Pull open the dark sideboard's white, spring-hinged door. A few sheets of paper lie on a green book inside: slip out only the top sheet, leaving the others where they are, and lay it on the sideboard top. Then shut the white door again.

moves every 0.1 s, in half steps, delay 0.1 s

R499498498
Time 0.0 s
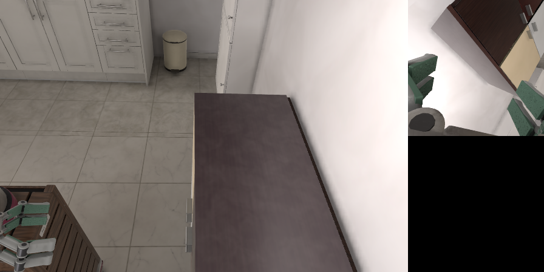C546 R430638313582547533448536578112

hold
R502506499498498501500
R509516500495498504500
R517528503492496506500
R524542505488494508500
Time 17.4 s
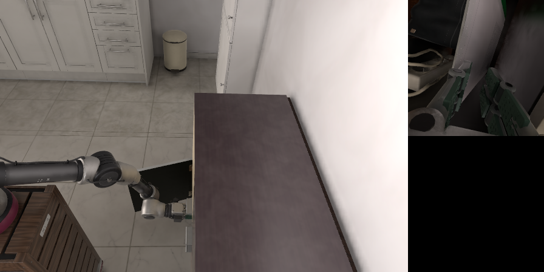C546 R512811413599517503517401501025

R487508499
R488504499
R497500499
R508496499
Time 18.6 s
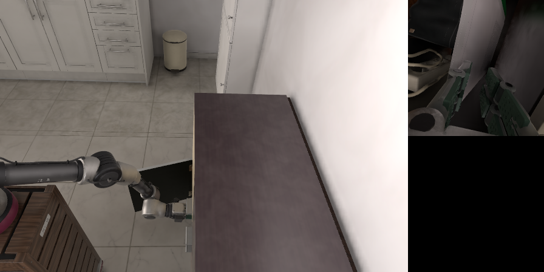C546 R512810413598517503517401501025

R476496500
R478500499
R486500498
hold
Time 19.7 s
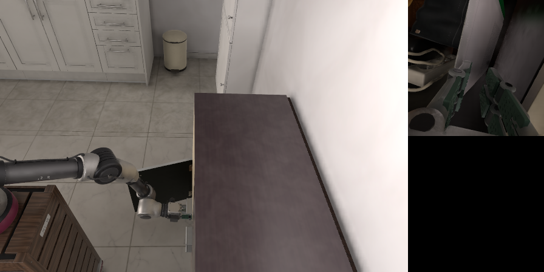C546 R507810413599517503517401502025

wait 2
R506492499
R514490498
R517494499
R513500499
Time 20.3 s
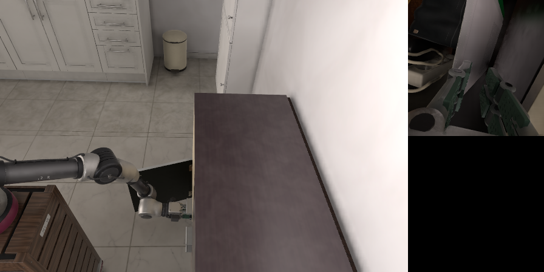C546 R510810413599517503517401501025

R506506499
R502508499
R495510498
R488508499
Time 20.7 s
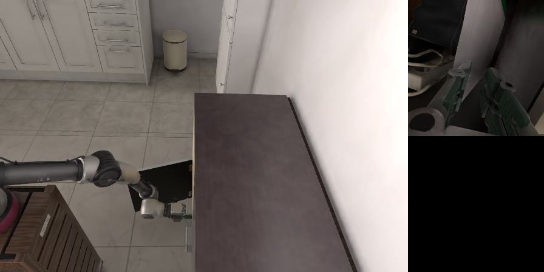C546 R511812414599517503517401501025

R486506498
R488504499
R497502499
R507496501
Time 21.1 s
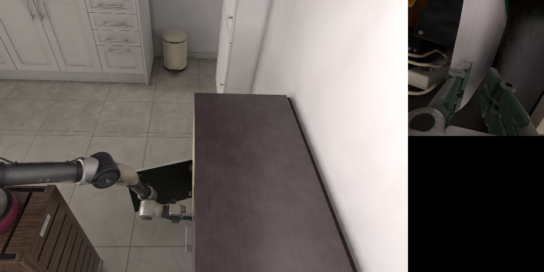C546 R509814413599517503517401501025

R513492499
R513488499
R508488499
R506486499
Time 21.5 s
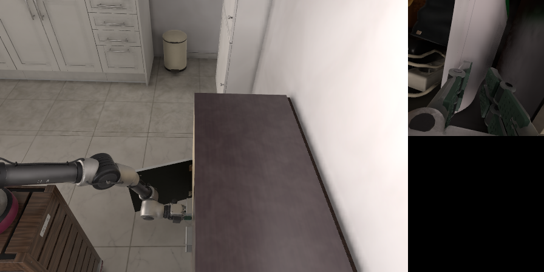C546 R511813414599517503517401501025

R504484498
R500480500
R488484499
R478490499
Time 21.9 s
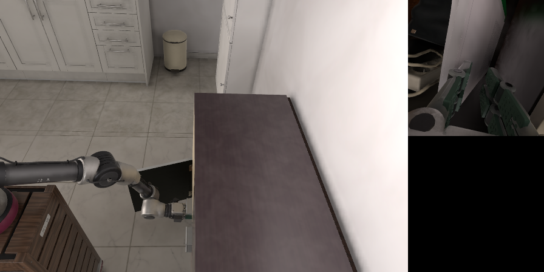C546 R511810414598517503517401501025

R475496498
R478500499
R487500499
hold
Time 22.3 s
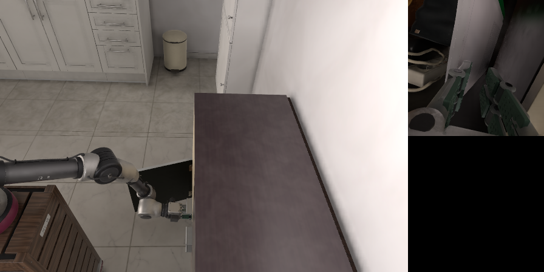C546 R507810413598517503517401502025

R497496499
hold
R497498499
R495508498
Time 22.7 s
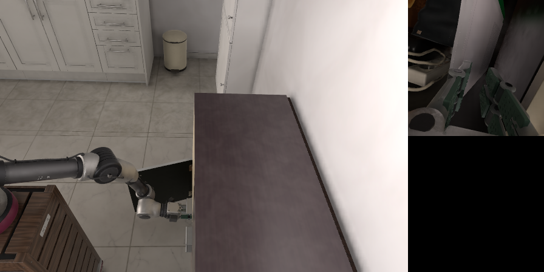C546 R507810413599517503517401502025

R488518499
R491520500
R500516500
R517506499
